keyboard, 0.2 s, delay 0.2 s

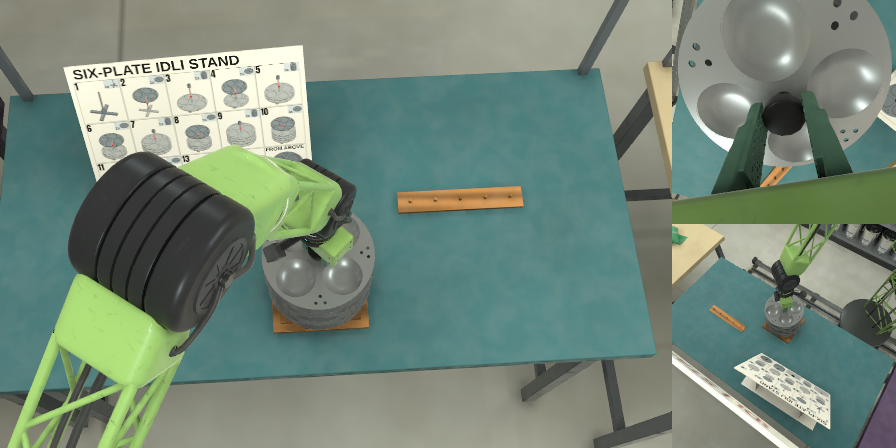R -19 1304 443, 0 100 0, -74 0 67, 33. Base. Camera 1497, 1 93 36, 100 -1 0

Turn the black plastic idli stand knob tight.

> e18 x9
